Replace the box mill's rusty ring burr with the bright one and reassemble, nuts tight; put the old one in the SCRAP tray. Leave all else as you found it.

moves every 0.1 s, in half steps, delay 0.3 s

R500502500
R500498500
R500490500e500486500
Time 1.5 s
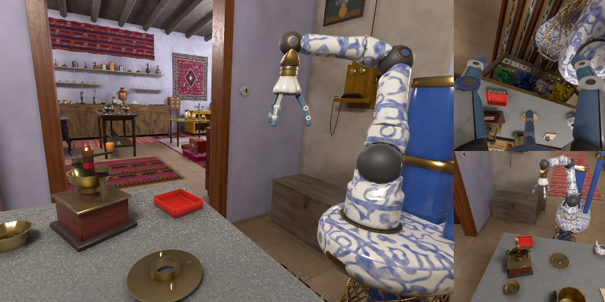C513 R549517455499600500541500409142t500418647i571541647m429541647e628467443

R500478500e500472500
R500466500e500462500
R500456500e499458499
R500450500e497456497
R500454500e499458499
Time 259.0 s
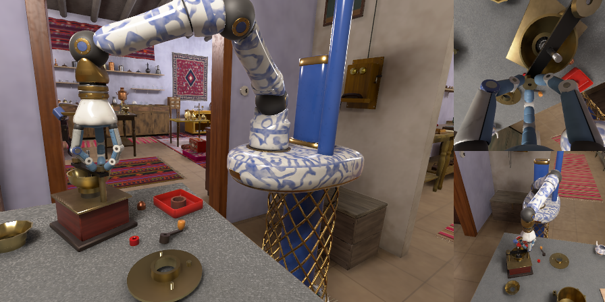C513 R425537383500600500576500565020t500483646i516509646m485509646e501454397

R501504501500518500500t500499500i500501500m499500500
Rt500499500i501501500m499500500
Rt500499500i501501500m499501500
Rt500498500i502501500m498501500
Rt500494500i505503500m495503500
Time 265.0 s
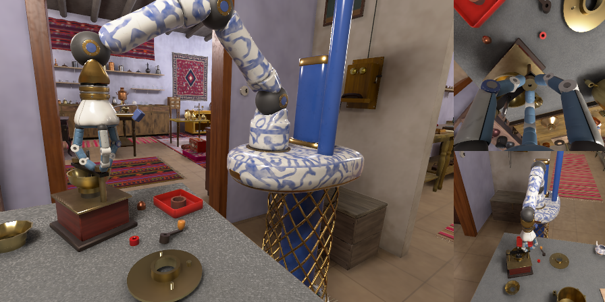C513 R425538383499600500447500415020t500484646i516510646m484510646e490442419

R501502501503616500500t500515492m518486489
R500502500503616500500
R500504500501616499500
R500504500500616500500
R500502500503616500500
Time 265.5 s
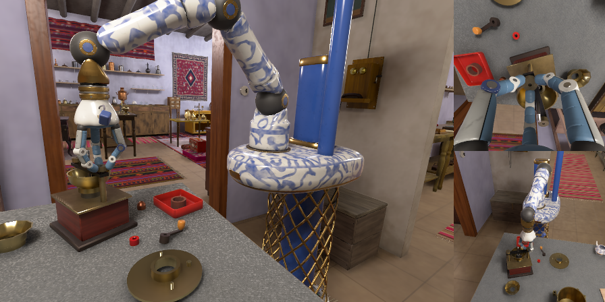C513 R425538383500600500400500509020t500483646i516509646m485510646e494445411

R500502500503616500500
R500504500503614500500
R501502501501616499500
R500504500501616499500e516516474
R500504500503614500500
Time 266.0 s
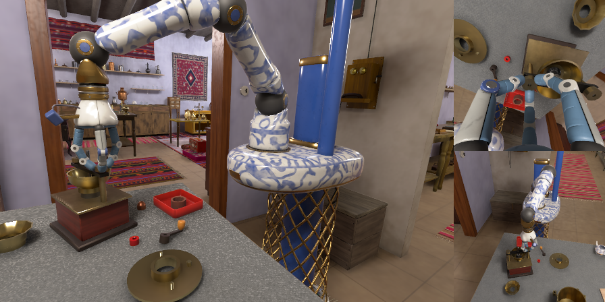C513 R425538383500600500462500593020t500483646i516509646m484510646e497448405

R500504500503616500500
R499504501503616500500
R500504503503616500500
R500504500503616500500t500515493i482491490m517487490e513522477
R500502500500588500500t500507497i491495496m508494496
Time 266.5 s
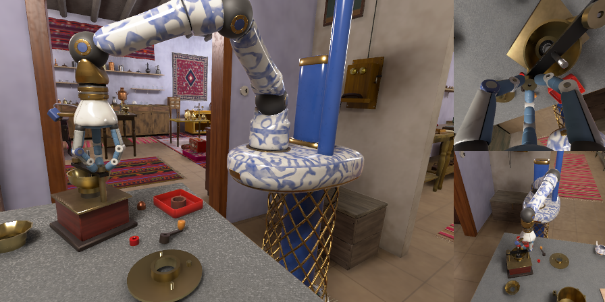C513 R424538383500600500565500576020t500483646i516509646m484509646e500453399

R500504500500542500500t500499500i500499500m501500500
Ri501500500m499500500
Rt500499500i501501500m499501500
R500504500500500500500t500498500i501501500m498501500
Rt500497500i502502500m497501500
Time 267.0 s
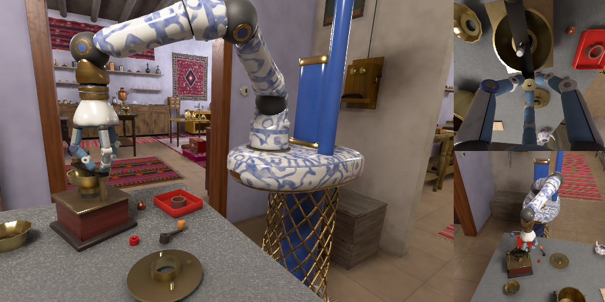C513 R425538383500600500597500524023t500481647i518509646m483510647e502456395

Rt500494500i505503500m495502500
Ri504503500m497502500
R499500501500496500500i502501500m498501500
R499500501500460500500
R500502500500414500500
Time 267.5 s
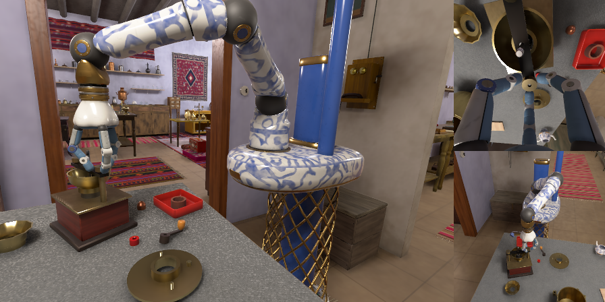C513 R425538383500600500597500524034t500475647i522512646m478513647e502456395

R500502500499388501500
R500502500499382501500e492480520
R500502503499384501500
R500502500497384500500
R500502500499382499500
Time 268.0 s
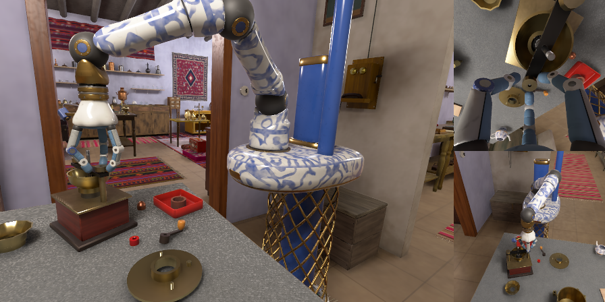C513 R424538383500600500554500584035t500474647i522513646m478513647e500452399

R500500500499382501500
R500502500497382500500
R501500501499384499500
R499500501497384500500e490488520
R500502500497382500500
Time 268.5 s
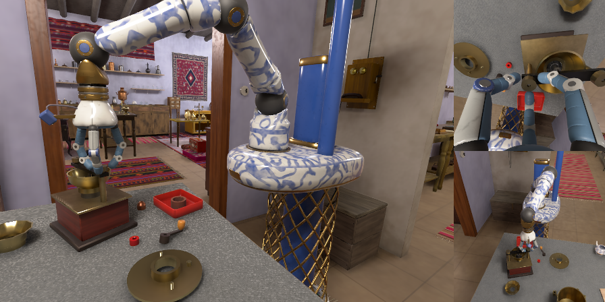C513 R424538383500600500448500586035t500474647i522512646m478513647e496447406

R500504500499382501500
R499502501499382501500
R500500500497384500500
R500502500499384499500
R500502500500382500500
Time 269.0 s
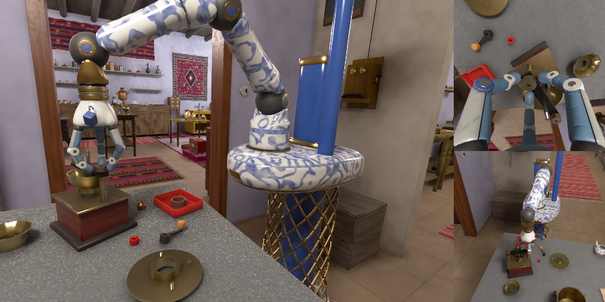C513 R424538383499600500400499492035t500474647i522512646m478513647e493444412

R500502500497382500500
R501502501497382500500
R500502503497384500500
R500500500499384501500
R500500500499382501500
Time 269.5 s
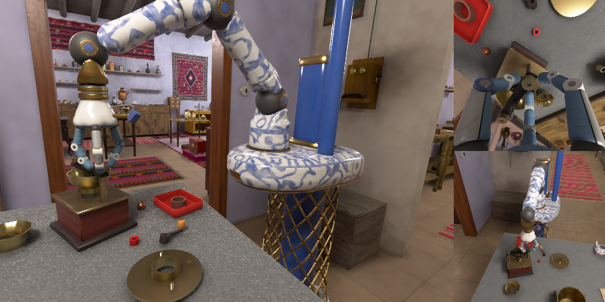C513 R424538383500600500463500407035t500474647i522512646m478513647e488443420

R500502500499382499500e488500519
R500502500499382499500
R500502500497384500500
R500502500497384500500
R500502500499382501500
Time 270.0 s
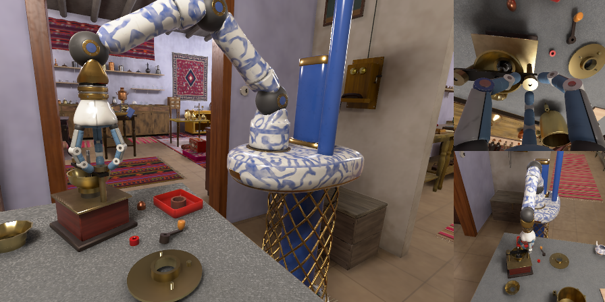C513 R424538383500600500567500425035t500474647i522512646m478513647e484443425

R500502500499382501500t500502500i499500500m502499500
R501502501497382500500t500505500i496498500m505497500
R500502503497384500500t500505500
R499502501497422500500t500505500i496498500m505497500
Rt500505500i496498500m505497500
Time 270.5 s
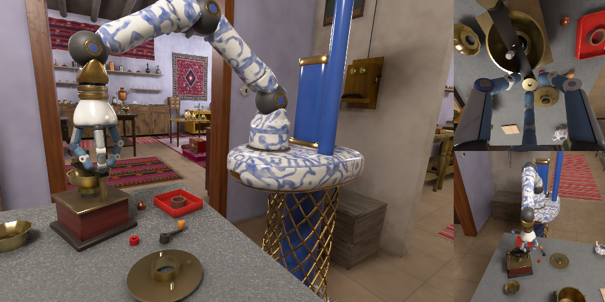C513 R424538383500600500596500526032t500477647i521512646m480512647e479444432

R500502500500496500500t500505500i496498500m500500499
Rt500499500i496498500m500500499
Rt500504498i497498498m506497497
R501502501500504500500t500511495i490494494m515491493
R500502500500512500500t500516492i484491490m521488489
R501502501500548500500t500516492i483490490m521488489
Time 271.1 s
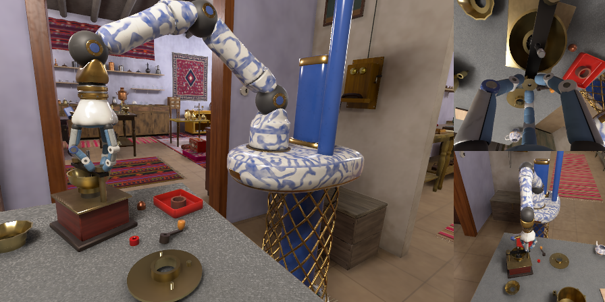C513 R424538383500600500582500558024t500481647i516509647m481510647e478444434

R501502501503590500500
R501500501503612500500t500516492i481492490m521486488
R501502501503616500500t500518491i478491488m522485486
R501502501501616499500t500520489i475490485m524483483
R501502501501616499500t500521489i474490484m525482482
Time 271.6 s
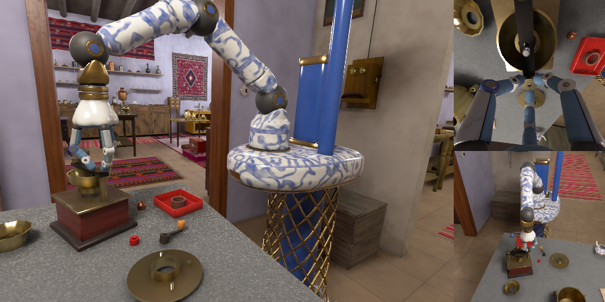C513 R424538383500600500599500514020t500483646i516507645m485510646e480443431

R501502501503614500500
R501502501503614500500
R503502500503616500500
R503502500503616500500
R501502499501616499500
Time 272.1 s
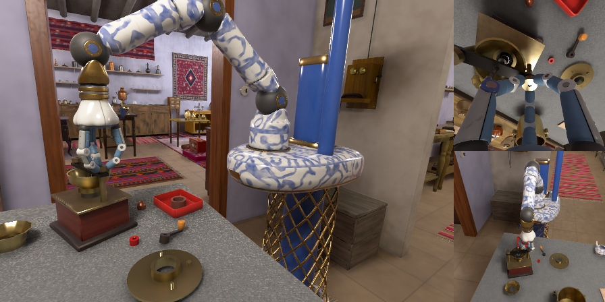C513 R424538383500600500558500418019t500483646i516507645m485510646e485442426

R501502499501616499500
R501502499501616499500i474491484m525481482
R501502499501616499500
R500502500501616499500e519506471
R500502500503616500500
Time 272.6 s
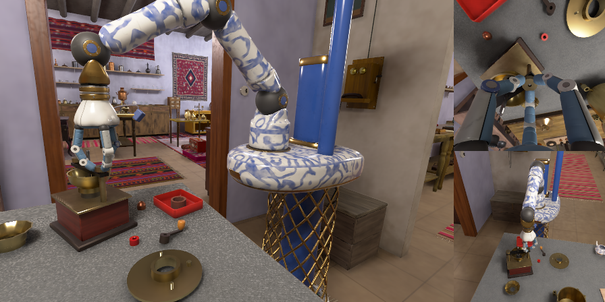C513 R425538383500600500454500411019t500483646i516507645m484510646e489442419

R500502500503616500500
R500502500501616499500
R500502500501616499500
R500504500501616499500
R499504501501616499500
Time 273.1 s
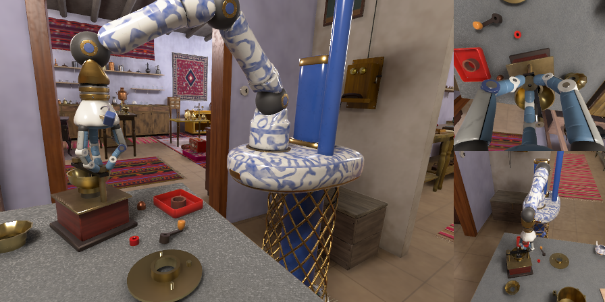C513 R425538383500600500400500500019t500483646i515508645m484510646e493444412

R499502501503614500500
R499502501503616500500
R500504503501616501500i473491484m525481482
R500504503501616501500e517516472
R501502501501616499500
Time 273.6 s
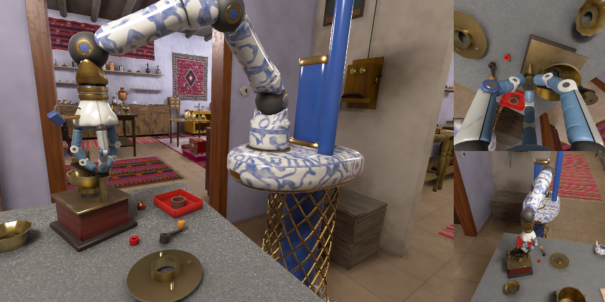C513 R424538383500600501454500589019t500483646i515508645m484509647e496448406

R501504501501616499500
R501504501503616500500
R501504501503616500500
R501504501503614500500t500518491i479491488m522484486
R501504501501578501500t500508497i490497496m510493496
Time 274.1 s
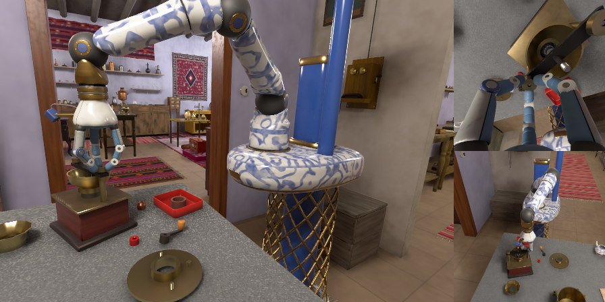C513 R424538383500600500558500582019t500483646i515508645m484509647e500452399

R501504501500534500500t500499500i500501500m500499500
Rt500499500i500502500m498499500
R500504500t500499500i500503500m498499500
Rt500498499i501502499m498500499
Rt500496499i503503499m496502499
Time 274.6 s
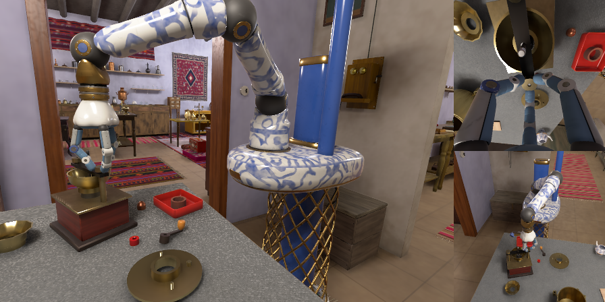C513 R425538383500600500597500526022t500481647i517507646m483511647e502455397

Rt500493499i505505500m495503499
Rt500495500i505504501
Rt500496500m497502500
Rt500498501i502501501
hold
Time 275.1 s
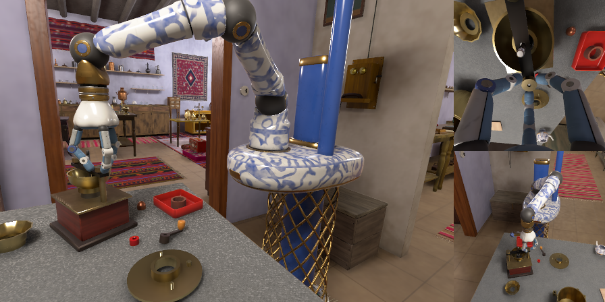C513 R425538383500600500597500526033t500475646i521512645m478512646e501455397

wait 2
R500484500e506498497
R504466498500496500500e511488502
R531456487500470500500
R558458478500442500500
R572498471500418500500
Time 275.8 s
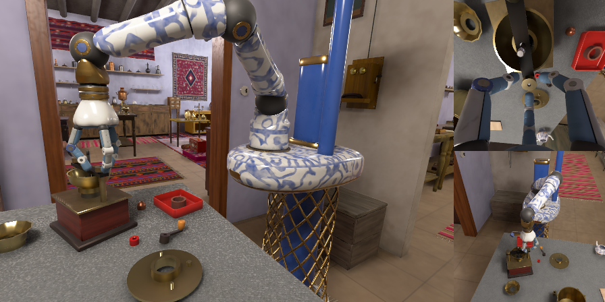C513 R425535383500600500596500526039t500472647i523514647m476513646e503454397

R571546473500402500500
R553582478500396500500
R533598487500396500500
R520608493499396499500
R513610498497396500500
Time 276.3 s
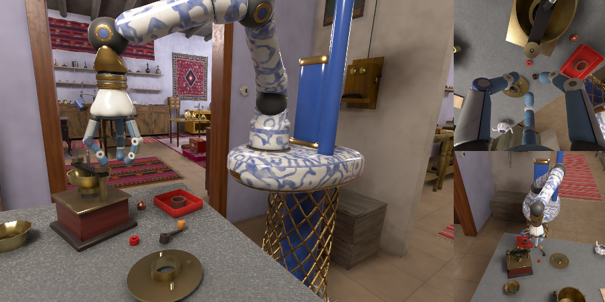C513 R440536377500600500558500582039t500472647i523513647m476514646e512446399

R508610500497396500500
R506600500497402500500
R503578500497432500500
R501550501499466501500
R501526501500486500500
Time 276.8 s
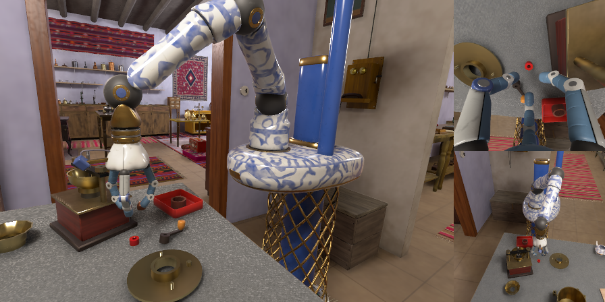C513 R445565375500600501464499593039t500472647i523513647m476514646e502454397

R500512500
hold
R500502500
hold
hold
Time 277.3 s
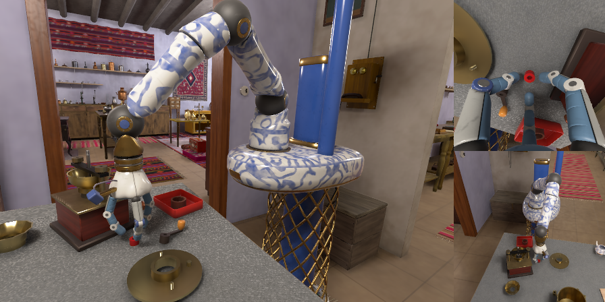C513 R445575375500600501442500582039t500472647i523513647m476514646e499457397

hold
R500512500
R500524500t500503500i498499500m502499500
R499528501t500506500i496498500m504498500
R499524501i496498500
R500514500499500501500t500506500i496497500m504498500
Rt500506500i496497500m504498500
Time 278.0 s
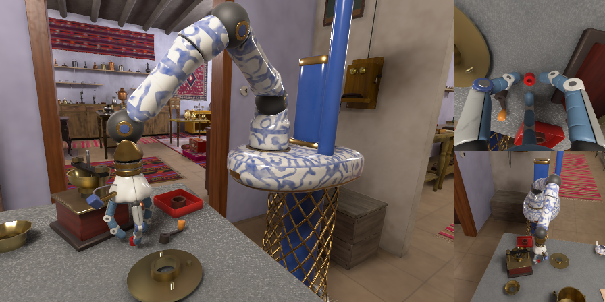C513 R445578375500600501442500582035t500475647i522513647m478513646e497459396

R500502500t500506500i496497500m504498500
Rt500506500i495498500m504498500
Rt500506500i495498500m504498500
Rt500501500i498499500m504498500
Rt500506497i493495496m507496497
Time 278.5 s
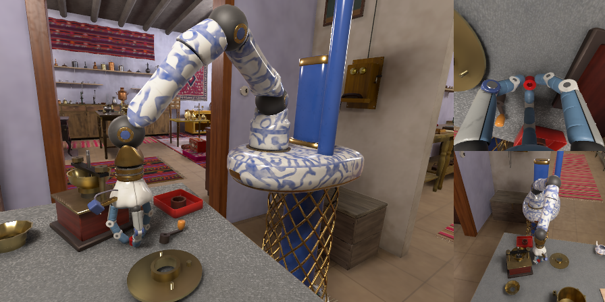C513 R444580375500600500442500582020t500484647i516509647m483510646e497460396

Rt500511494i485491491m515491492
Rm514492491
R500494500t500511494i486493492
R500482500m514492492
R500450500500494500500
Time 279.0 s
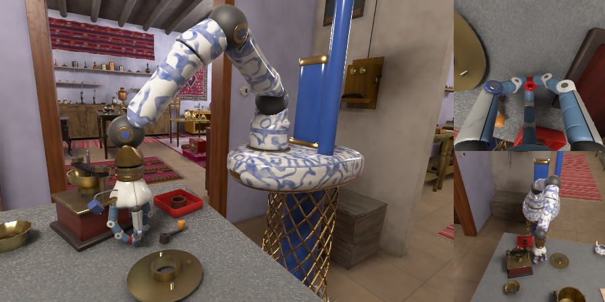C513 R444580375500600500442500582015t500487646i514507646m485509646e497460396

R497414500500488500500t500510495i487493493e528448520
R494390503500482500500i486492492m515491491e531440528
R490380505500476500500t500512494i484491491m517490490e530438535
R485376508501476499500t500514493i482490490m519489489
R479378511501476499500t500514492i481490488m520489488
